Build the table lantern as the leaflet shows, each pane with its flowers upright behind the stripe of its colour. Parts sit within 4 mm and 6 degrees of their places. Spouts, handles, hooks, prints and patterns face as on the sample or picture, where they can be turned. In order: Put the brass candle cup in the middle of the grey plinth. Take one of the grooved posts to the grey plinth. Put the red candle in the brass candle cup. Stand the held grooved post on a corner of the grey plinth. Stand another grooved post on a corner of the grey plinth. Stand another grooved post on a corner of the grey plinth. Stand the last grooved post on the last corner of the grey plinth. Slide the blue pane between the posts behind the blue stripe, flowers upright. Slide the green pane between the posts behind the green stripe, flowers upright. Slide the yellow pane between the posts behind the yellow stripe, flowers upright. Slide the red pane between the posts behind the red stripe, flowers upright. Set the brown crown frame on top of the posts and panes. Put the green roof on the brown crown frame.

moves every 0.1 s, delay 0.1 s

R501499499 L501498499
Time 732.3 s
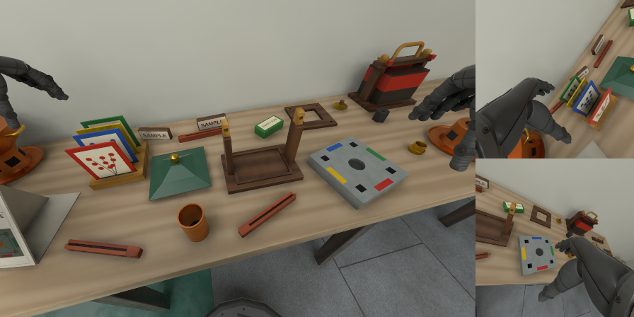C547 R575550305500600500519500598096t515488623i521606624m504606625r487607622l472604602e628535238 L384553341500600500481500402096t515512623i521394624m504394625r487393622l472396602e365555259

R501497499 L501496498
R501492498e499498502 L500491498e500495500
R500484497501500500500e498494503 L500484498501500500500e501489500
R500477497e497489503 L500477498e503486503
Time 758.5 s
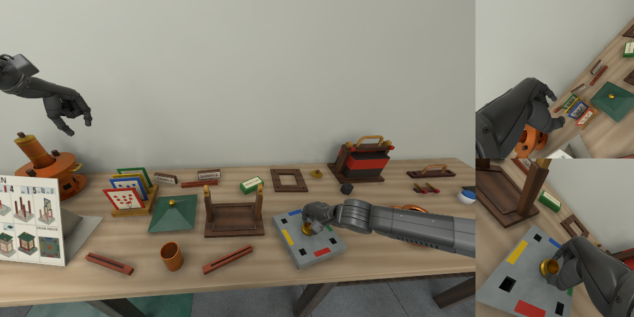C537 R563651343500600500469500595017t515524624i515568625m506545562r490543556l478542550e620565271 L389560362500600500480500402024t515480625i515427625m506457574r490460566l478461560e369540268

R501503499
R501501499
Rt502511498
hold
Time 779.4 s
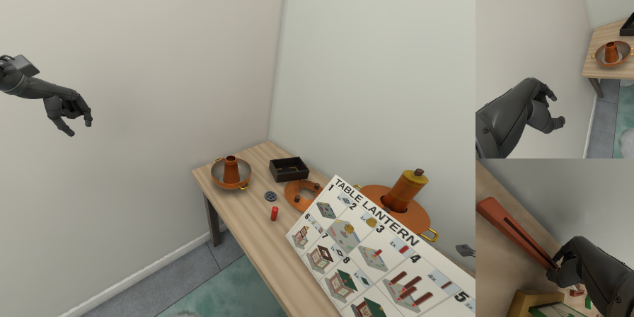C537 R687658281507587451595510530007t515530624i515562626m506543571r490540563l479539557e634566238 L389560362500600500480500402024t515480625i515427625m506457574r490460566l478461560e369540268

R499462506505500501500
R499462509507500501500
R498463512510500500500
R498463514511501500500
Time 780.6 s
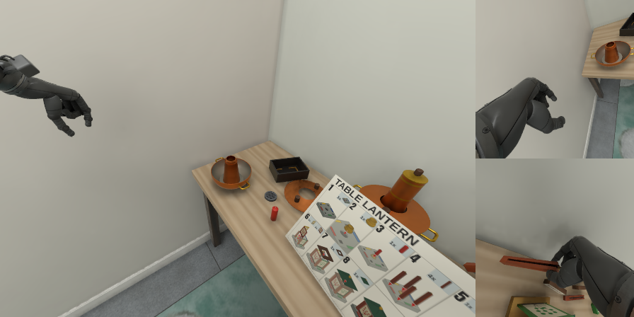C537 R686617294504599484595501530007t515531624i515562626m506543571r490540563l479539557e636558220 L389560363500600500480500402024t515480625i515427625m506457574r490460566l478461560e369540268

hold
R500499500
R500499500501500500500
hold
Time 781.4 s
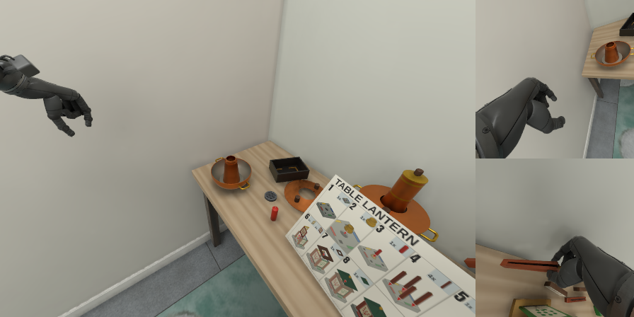C537 R685614296504599487595500531007t514531624i516562626m506543571r490541562l479539557e636558219 L390560363500600500480500402024t515480625i515427625m506457574r490460566l478461560e369540268

R489481501502491502500i500497499 L547499500500507500500e504501512
R486477502502489502500t501503499m500500501l500500501 L557499500500509500500e507497517
R485476502502488502500 L559500500500509500500e509494519
R484476502502487502500 L561500501500509500500
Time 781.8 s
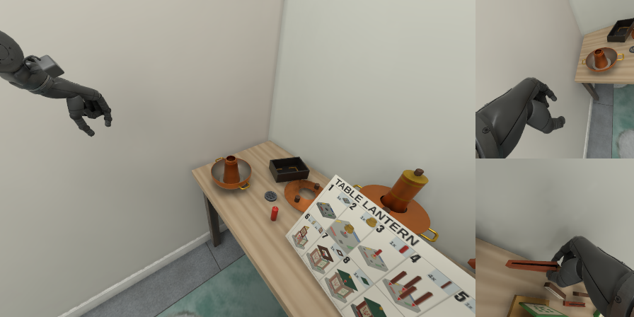C537 R681608296504599489591501541008t515530625i515562626m506543571r490541563l479539557e636558215 L406560363499600500472500404024t515480625i515427625m506457574r490460566l478461560e370540273

R484475502502487502500 L561500501500510499500
R484475502502487502500 L561499501500510499500
R484475502502487502500 L561500500500510499500e519478520
R484476502502487502500r500499501 L560500500500509500500e521477520
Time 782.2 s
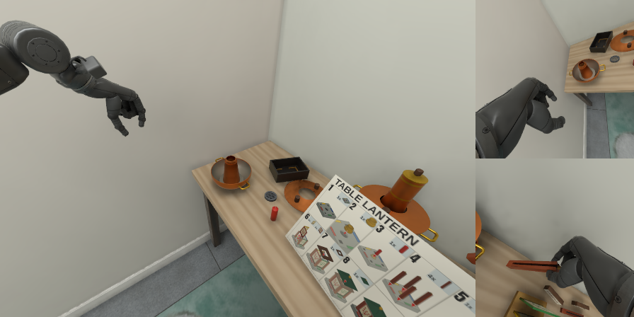C537 R676600297503600492584502554008t515530625i515562626m506543571r490541563l479539557e635558210 L426560363499600500461500408024t515480625i515427625m506457574r490460566l478461560e375534280

R484475502502488502500 L560503500500509499500e523479522
R484476502502488502500 L558512500500509499500e523485523
R485477503502489502500 L556524500500509499500e523490523
R486479502502489502500 L550534500500508500500e522495523
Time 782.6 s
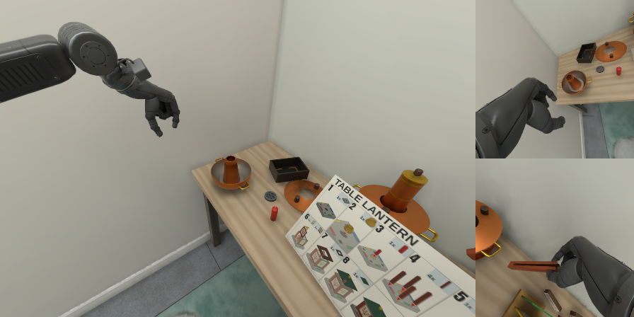C537 R669590298502600496573502569008t515530625i515562626m506543571r490540564l479539558e635558208 L452562363500600500449500414024t515480625i515427625m506457574r490460566l478461560e384526289

R487480502502490502500 L546540500500507499500e522499524
R487481501502491502500 L543543500500507499500
R487482501502491502500 L543545500500507499500
R488481501502491501500 L544545500501507500500
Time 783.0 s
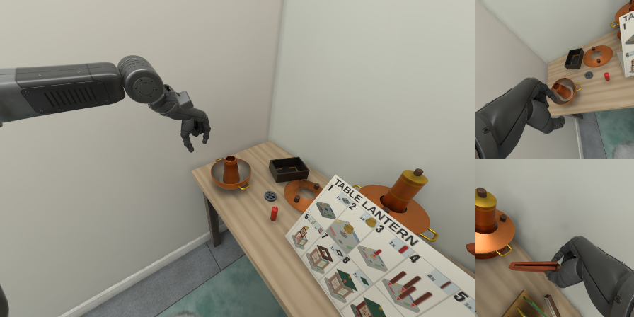C537 R664583299500600498562502578008t515530625i515562626m506543571r490540564l479539558e634558207 L471576363500600500440500420024t515480625i515427625m506457574r490460566l478461560e392525298

R488481502501491501500 L544545500501507500500e532506527
R488481502501491501500 L543544500500507499500e535507527
R488482502501491502500 L543544500500507499500
R489484501501492502500 L543544500500507499500
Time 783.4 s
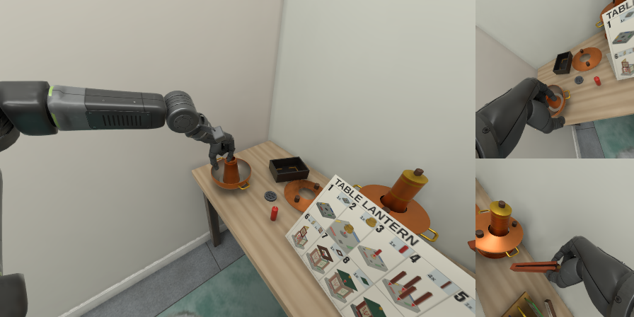C537 R660576299498600500553501585008t515530625i515562626m506543571r490540564l479539558e634558208 L489593363499600500433499426024t515480625i515427625m506457574r490460566l478461560e404527309

R490488501501494501500 L543545500501507500500
R494491500501496500500 L544544500501507500500e543520523
R496494500 L544543500501507499500e544521520
L543543500500507499500e545525518
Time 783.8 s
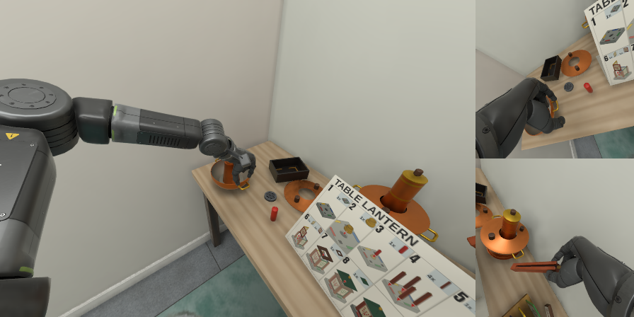C537 R657572300497600501546500589008t515530625i515562626m506543571r490540564l479539558e635557208 L503609363499600500427499432024t515480625i515427625m506457574r490460566l478461560e420534318

L543543500500506499500e544528515
L543544500500506500500
L543543499501507500500
L537537499501506500500
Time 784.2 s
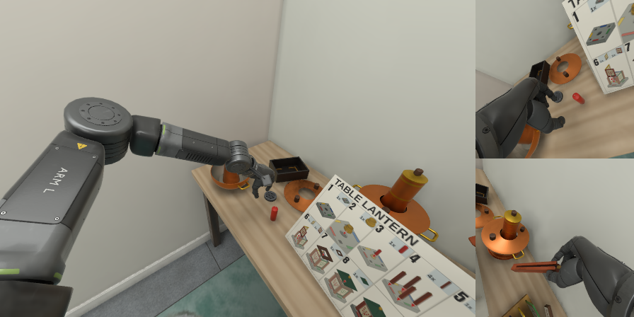C537 R656570300497600501545500590008t515530625i515562626m506543571r490540564l479539558e634557208 L521625363500600499421499438024t515480625i515427625m506457574r490460566l478461560e437545324

L529528500501505499500e527535503
L515515501e512525501
hold
hold
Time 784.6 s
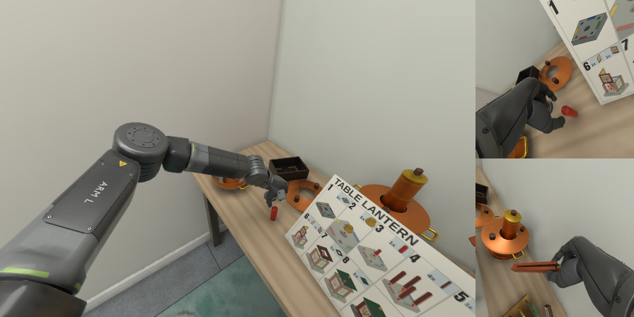C537 R656571300497600501545500589008t515530625i515562626m506543571r490540564l479539558e634557208 L535640362500600499416499445024t515480625i515427625m506457574r490460566l478461560e447557326

L498499499
hold
hold
R499499499
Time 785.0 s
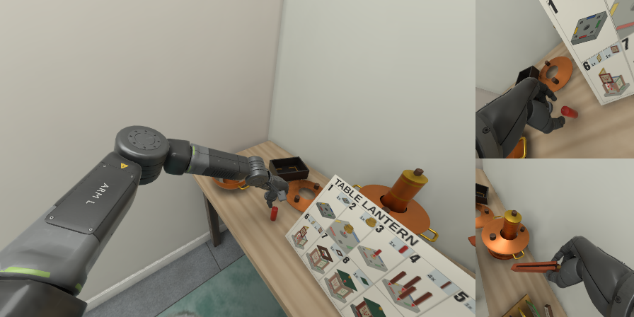C537 R656571300497600501545500590008t515530625i515562626m506543571r490540564l479539558e634557208 L535640363500600500417500445024t515480625i515427625m506457574r490460566l478461560e447558326

L498499500
R497498498 L497499500
hold
hold
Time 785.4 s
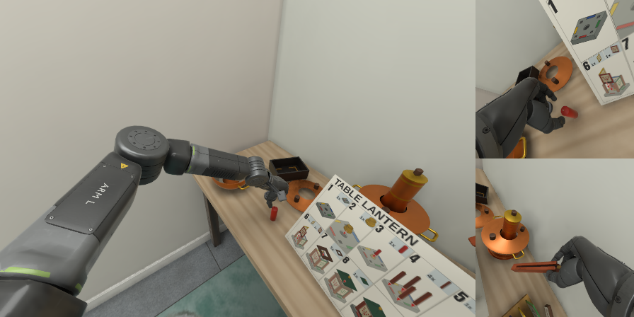C537 R656571300497600501545500590008t515530625i515562626m506543571r490540564l479539558e634557208 L535640363500600500417500445024t515480625i515427625m506457574r490460566l478461560e447558326

hold
R499498499501500502500 L498505498e499508500
R499498499502500504500 L498512497e498517500
R500499498504500507500t499503499m500500501 L498520497e499521499
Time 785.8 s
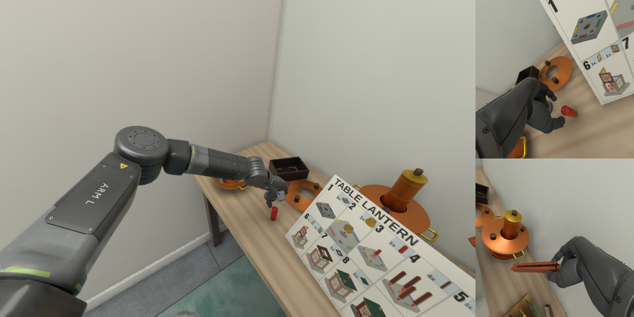C537 R656571300496600501545500590008t515530625i515562626m506543571r490540564l479539558e634557208 L534641363500600500417500445024t515480625i515427625m506457574r490460566l478461560e447558326

R500499498505500510500 L499523498500500500500
R501499498506500512500 L499522499
R501499498506500512500 L500517499
R501499498505500509500 L499509500
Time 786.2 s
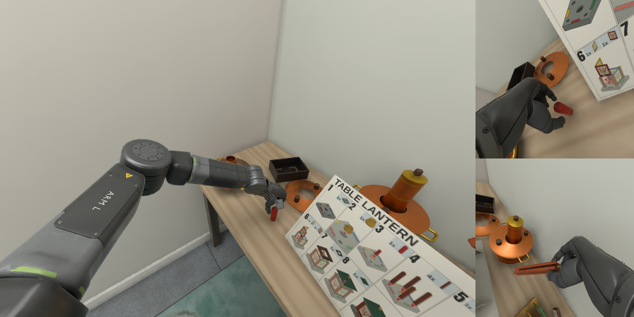C537 R656571300484599507545501590008t514530624i515562626m507543572r490540564l479539558e634558207 L534649362500600500417500445024t515480625i515427625m506457574r490460566l478461560e447566325

R500498498503500506500
hold
R498498499501500501500
hold
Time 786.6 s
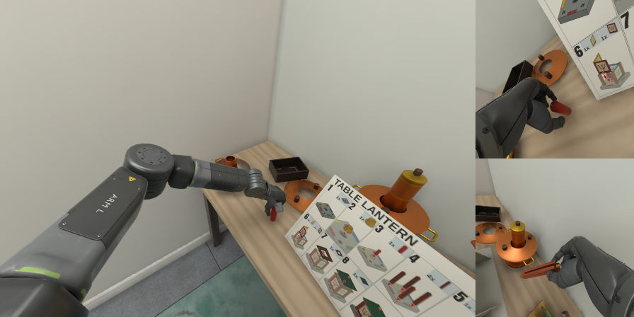C537 R656571299475596512544501590008t514530624i515562626m507543572r490540564l479539558e634558206 L534652362500600500417500445024t515480625i515427625m506457574r490460566l478461560e448568325

hold
Rt501505499i500496499 Lt500496500i500502500
Rt502509498i502491498m500500499r500501499 Lt500494500i500504500
Rt502514497i502486496m500500497r500500497l500501498 Lt500494500i500504500
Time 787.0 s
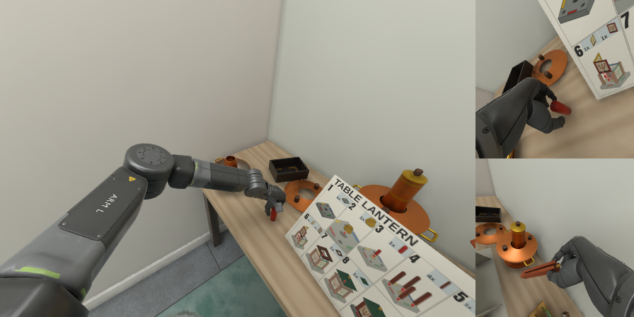C537 R656571299475596512544500590008t514530624i515562626m507543572r490540564l479539558e634558205 L534652362500600500417500445024t515480625i515427625m506457574r490460566l478461560e448568325

Rt502516496i502485495 Lt500495500i500504500
Ri502485495m500500497r500500497l501501498 Lt500495500i500504500
Rm500500497r500500497l501501498 Lt500496500i500504500
Rm500500497l500501498 Lt500495500i500505500
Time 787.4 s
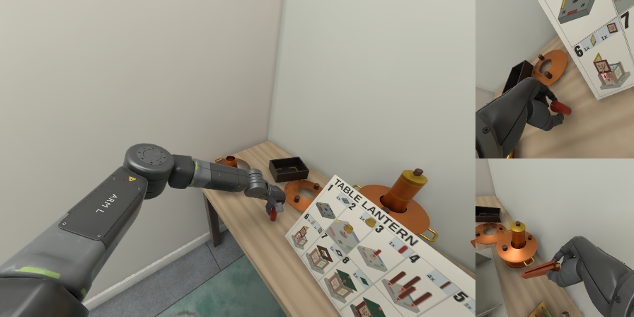C537 R656571299475596512544500590006t515532625i515561626m507544570r490540562l478540556e634558205 L534652362500600500417500445014t515473625i516431625m506457574r490460566l478461560e448568325

Rt502515495m500500497r500501497l500500498 Lt500496500i500505500
Rm500500497l500500498 Lt500497499i500503499
Lt501491497i501508497m500500497r500499498l501500498
Rm500501498r499501498l500501498 Lt501486495i502513495r500500497
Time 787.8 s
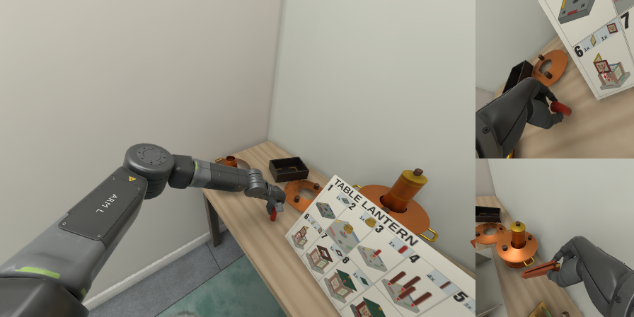C537 R656571299475596512544500590006t515532625i515561626m507544566r490541558l479541553e634558205 L534652362500600500417500445010t515470625i515434626m506457574r490460566l478461560e448568325

Lm500500497r500500497l501500497
R497497500 L499497499i502513497m500500497r500500497
R493492502500498499500m500501499r500501499 L499491499t501487496i501513497m500500497r500500497l500500498
R486483506499494498500 L499482499m500500497r500500497l500500498
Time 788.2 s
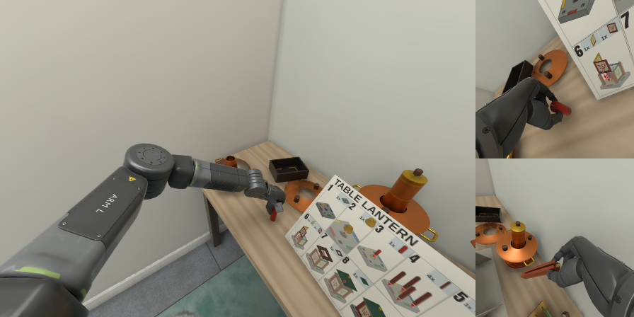C537 R656571299475596512545500590006t515532624i515561626m507545564r490542556l478542551e634558205 L534652362500600500417500445009t515469624i516435625m506456571r490460563l479461557e448568325

R476470512498490496500 L498471496500498500500
R467459518498486495500 L496463491500495500500m500500497r500500497l500499498e492473502
R461452521498484495500 L492457483500491500500
R459451521499483495500 L488454476500487500500m500500497r500499497l500499498
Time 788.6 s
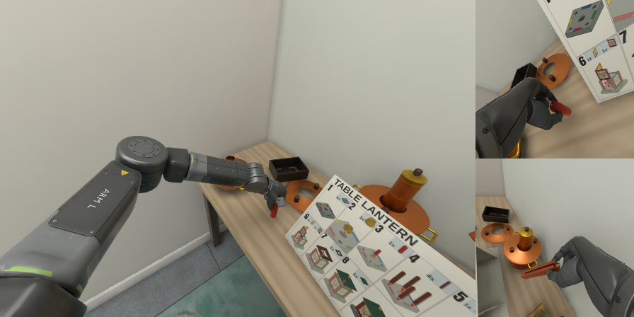C537 R649562304478597508534500594007t515532624i515561626m507546563r490542556l478542551e635555212 L534643361500600500418500443009t515469624i515434625m506456567r490460560l479460554e445562326

R459455521499483494500 L487450469500484500500
R460464520499483494500 L486448466500483500500m500499498l500499498e485466496
R460476520499483494500 L486447465500482500500m500499498r499499499e489463494
R459486521500483494500e495485523 L486447465500482500500
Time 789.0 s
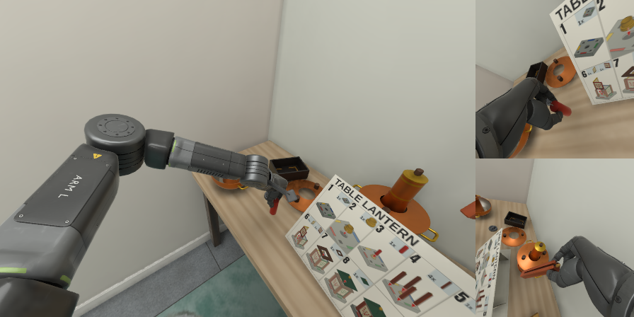C537 R634545312484599502512500599007t515532624i515561626m507546563r490542556l478542551e634546226 L530625350500600500430500428009t515469624i515434625m507456564r490459557l478459552e438549325

R458495522500482493500e494486521 L486452466499482501500
R455497523501481493500 L487459468499484501500r500498499
R455499523501481494500 L489475476499488501500
R457498522502482494500 L493487486500493500500
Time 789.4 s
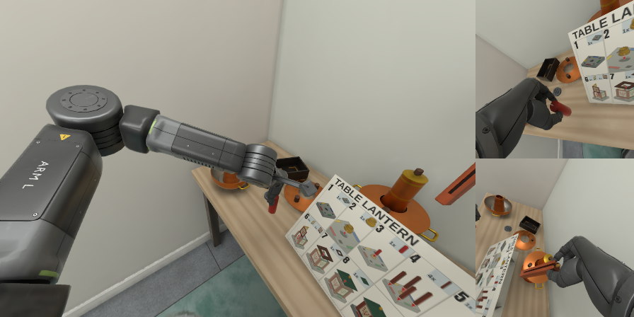C537 R619542320493600499489501599007t515532624i515561626m507546563r490542556l478542551e632540236 L525606338500600500449500414009t515469624i515434625m507455563r490458556l478458551e435536322

R467499517502486496500 L496496494
R478499511501491497500
R489499504
hold
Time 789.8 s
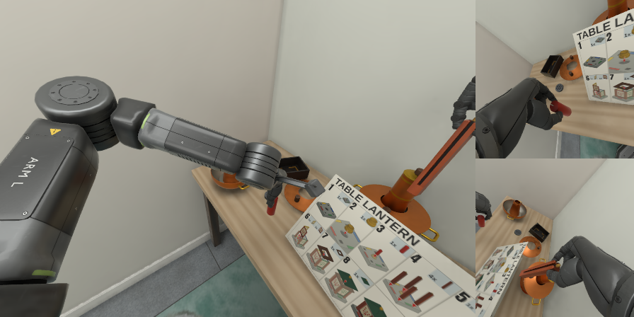C537 R607542327500600500470500595007t515532624i515561626m507546563r490542556l478542551e630538243 L523603334500600500454500411009t515469624i515434625m507455563r490457556l478458551e435533321

hold
hold
hold
B498499499
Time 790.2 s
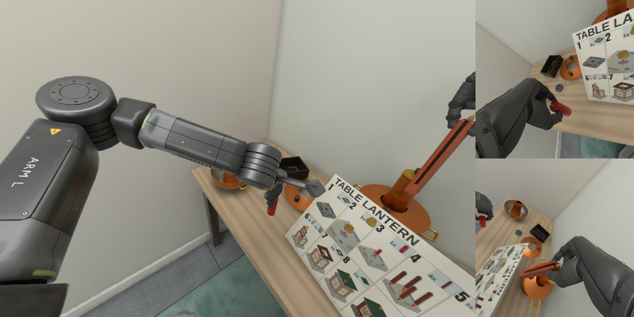C537 R605542327500600500469500595007t515532624i515561626m507546563r490542556l478542551e629537244 L523603334500600500454500411009t515469624i515434625m507455563r490457556l478458551e435533321

B490495496
B478490491
B466485485
Lt500488497i503514496 B456480481
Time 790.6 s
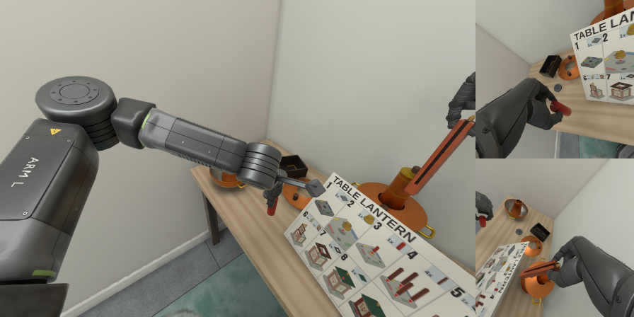C538 R606542327500600499469501595007t515532624i515561626m507546563r490542556l478542551e630537241 L523604333500600499454500411009t515469624i515434625m507455563r490457556l478458551e436533318

B448477477
B441474475
B438473473
R497499503500499500500 B437472473
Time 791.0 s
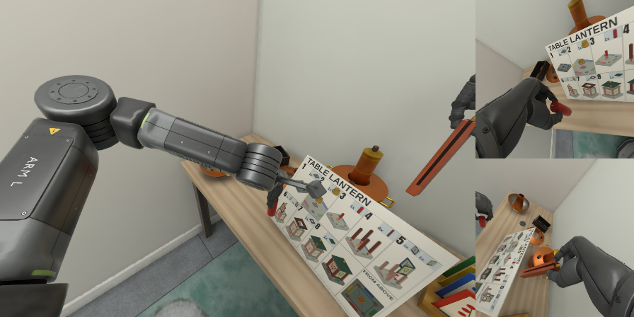C537 R606541326500600500469500595007t515532624i515561626m507546563r490542556l478542551e630538243 L523603333500600500454500411009t514469624i516435625m507455563r490457556l478458551e435533321

B438473474
L498499500500499500500 B443475476
Lt502487496i501513496 B448477477
B457480481
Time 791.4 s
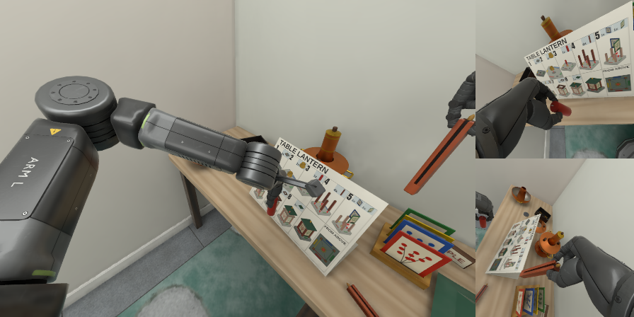C537 R605541328500600500468500595007t515532624i515561626m507546563r490542556l478542551e630537240 L523603334500600500454500411009t514469624i516435625m507455563r490457556l478458551e436534319

R498500502 B466484485
B477490490
B489495495
B497497498
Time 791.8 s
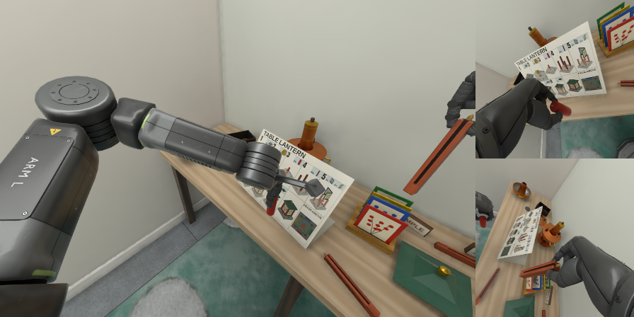C537 R605541328500600500468499595007t515532624i515561626m507546563r490542556l478542551e629538246 L523603335500600501455500411009t514469624i516435625m507455563r490457556l478458551e434534323

B500495498
B499490495
B498484493
B496479490
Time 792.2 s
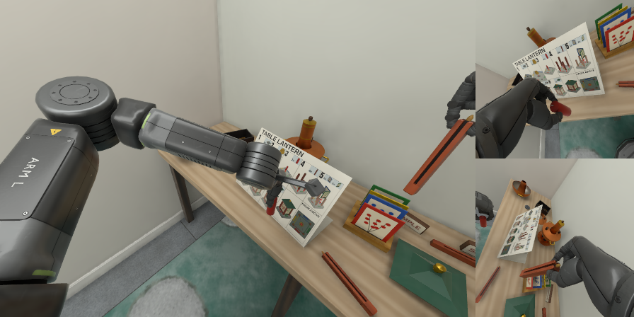C538 R606542327500600499468501595007t515532624i515561626m507546563r490542556l478542551e631537243 L524603334500600500455500411009t514469624i516435625m507455563r490457556l478458551e437533320

B494474488
B493470486
Lt503487496 B493466484
B493462482
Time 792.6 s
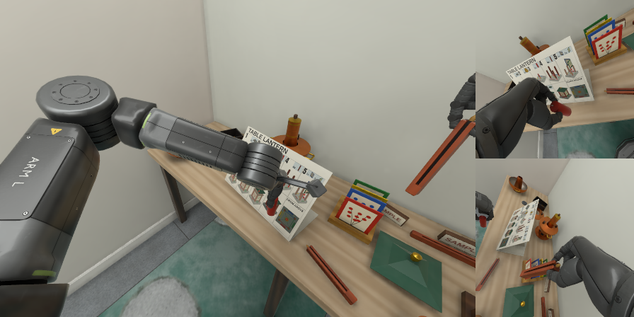C537 R606541327500600500468500595007t515532624i515561626m507546563r490542556l478542551e630538244 L523603334500600500455500411009t514469624i516435625m507455563r490457556l478458551e436533321

B492458480
B491453478
B490450476
R500498497 B489446474
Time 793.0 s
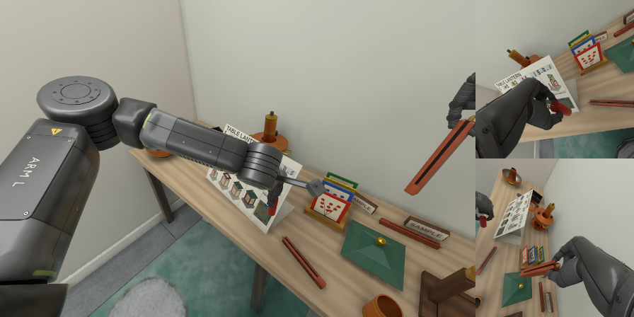C538 R606542327500600500468500595007t515532624i515561626m507546563r490542556l478542551e630538243 L524603334500600500455500411009t516469624i516435625m507455563r490457556l478458551e436533321

B488444473
B487441472
B487440472
B487437470
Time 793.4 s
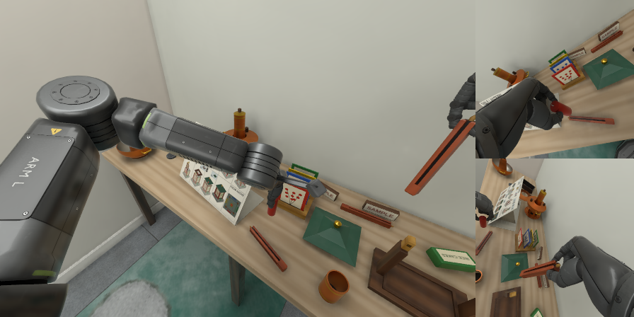C537 R606542327500600500468500595007t515532624i515561626m507546563r490542556l478542551e633538241 L523603334500600500455500411009t516469624i516435625m507455563r490457556l478458551e439533320

B487436469
B486434468
B486434469
B486433469
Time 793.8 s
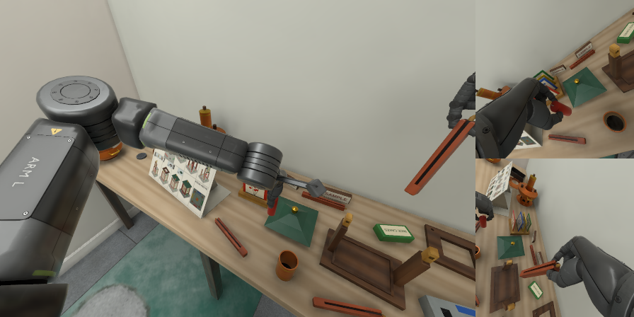C537 R606542327500600500468500595007t515532624i515561626m507546563r490542556l478542551e630538243 L523603334500600500455500411009t516469624i516435625m507455563r490457556l478458551e436533321

B486433468
B486433468
B486434468
B486435469
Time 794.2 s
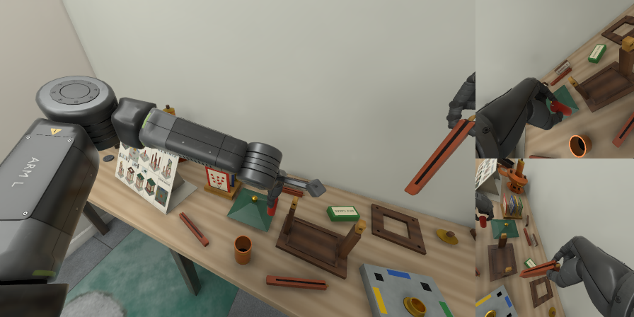C537 R606542327500600500468500595007t515532624i515561626m507546563r490542556l478542551e630538244 L523603334500600500455500411009t516469624i516435625m507455563r490457556l478458551e435533321

B486436470
B487439471
B488441472
B488443473
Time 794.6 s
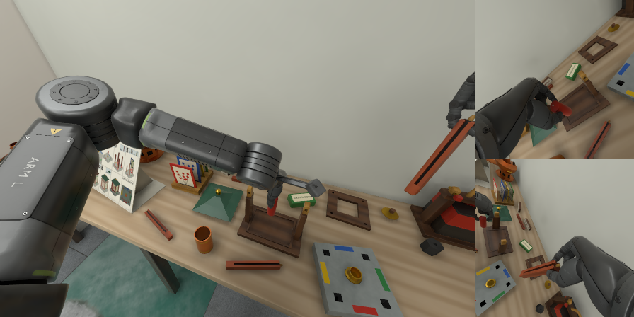C537 R605542327500600500468500595007t515532624i515561626m507546563r490542556l478542551e632538241 L523603334500600500455500411009t516469624i516435625m507455563r490457556l478458551e439533321

B489446475
B489449476
B490453477
B491456479
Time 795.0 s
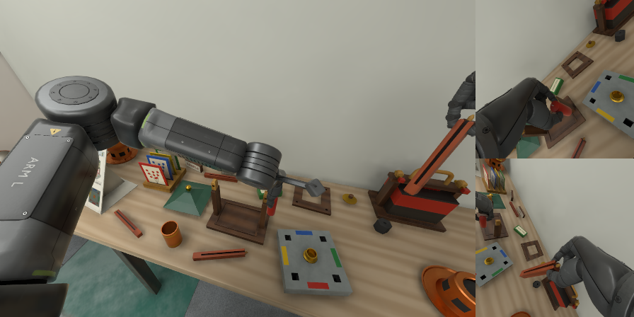C537 R605542327500600500468500595007t515532624i515561626m507546563r490542556l478542551e629537244 L523603334500600500455500411009t516469624i516435625m507455563r490457556l478458551e435533321

B492459481
B493464483
B494469485
B495473487
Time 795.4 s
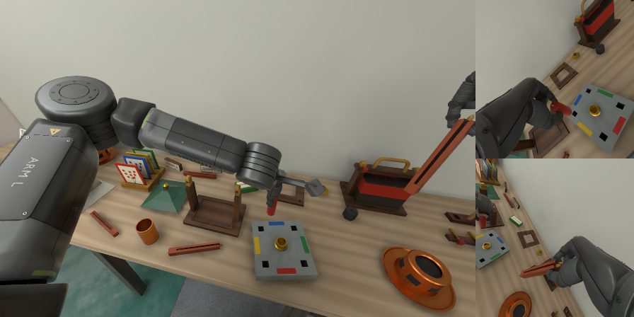C537 R605542328500600500468500595007t515532624i515561626m507546563r490542556l478542551e629537244 L523603334500600500455500411009t516469624i516435625m507455563r490457556l478458551e434533321

B496477489
B497482491
B497487494
B498492497
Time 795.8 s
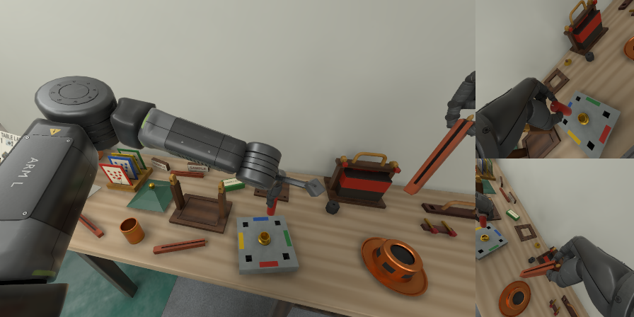C537 R605542328500600500468500595007t515532624i515561626m507546563r490542556l478542551e629537244 L523603334500600500455500411009t516469624i516435625m507455563r490457556l478458551e434533321

hold
hold
hold
hold
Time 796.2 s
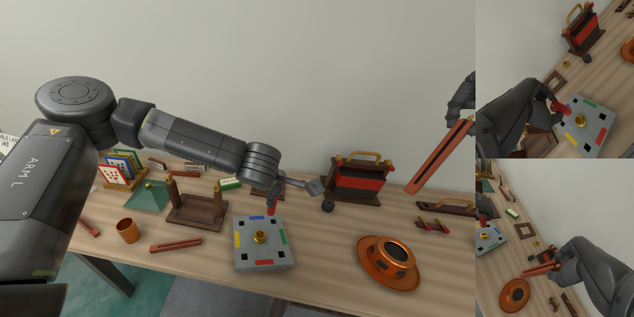C537 R605541328500600500468500595007t515532624i515561626m507546563r490542556l478542551e629537244 L523603334500600500455500411009t516469624i516435625m507455563r490457556l478458551e434533321

hold
Lt500487496
hold
hold
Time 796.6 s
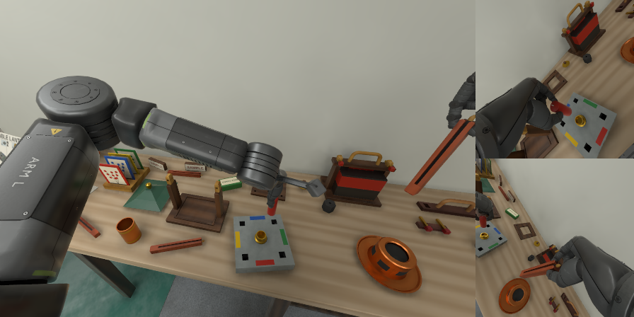C537 R606542327500600500468500595007t515532624i515561626m507546563r490542556l478542551e630538244 L523603334500600500455500411009t516469624i516435625m507455563r490457556l478458551e436533321

hold
L488507503500500499500
L480516506499500498500t502488497i502512496
L481533505t502489497
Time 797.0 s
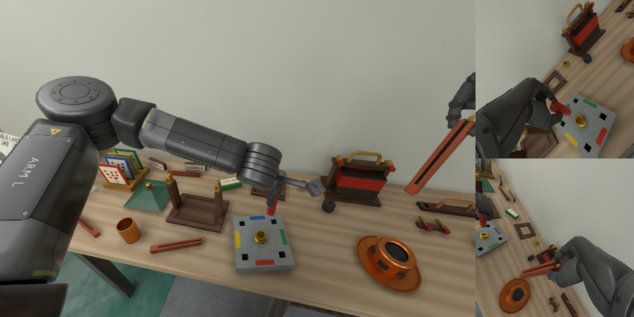C537 R605542327500600500468500595007t515532624i515561626m507546563r490542556l478542551e630538244 L522604335500600500455500411009t515469624i516435625m507455563r490457556l478458551e434534321

L491545502i501511497e498529507
L498555499e511531508
L500554499t501489497
L500544498
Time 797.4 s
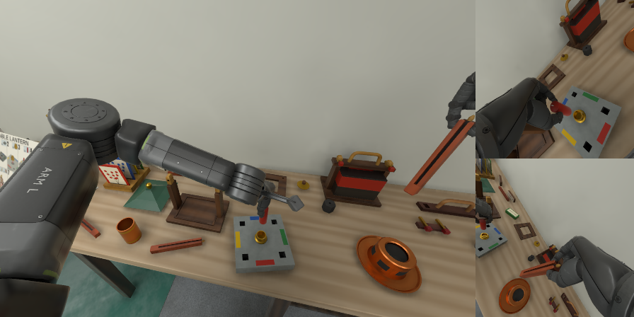C537 R606542327500600500468500595007t515532624i515561626m507546563r490542556l478542551e630538244 L518620336501600499455500411009t515470624i515435625m507455563r490457556l478458551e432544323

L499528499
L498514499
L498506499
hold
